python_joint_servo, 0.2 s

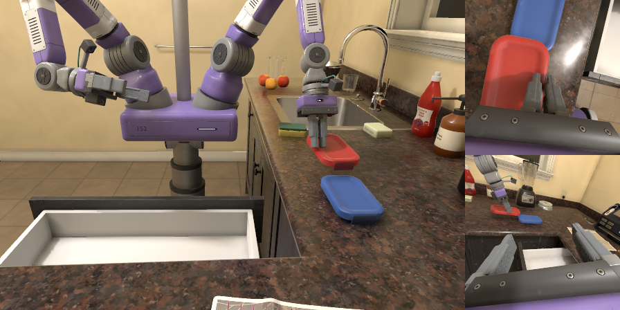R joints 19 23 -1 136 83 69 -9, 386 -67 1135, 33 94 -7, 87 -28 41, 94. L joints 37 10 -3 133 42 3 99, 362 392 997, 46 4 -89, 8 -100 0, 11. Torso joints 290. Camera 1123 138 1304, -91 3 -41, 3 100 2
right.servo_j([0.334, 0.402, -0.018, 2.369, 1.441, 1.200, -0.153])
right.gripper.move(0.094)
left.servo_j([0.641, 0.167, -0.051, 2.325, 0.733, 0.059, 1.725])
left.gripper.move(0.011)
torso.move(0.290)

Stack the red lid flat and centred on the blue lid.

left.servo_j([0.417, 0.254, -0.220, 2.207, 0.682, 0.096, 1.832])
left.gripper.move(0.000)
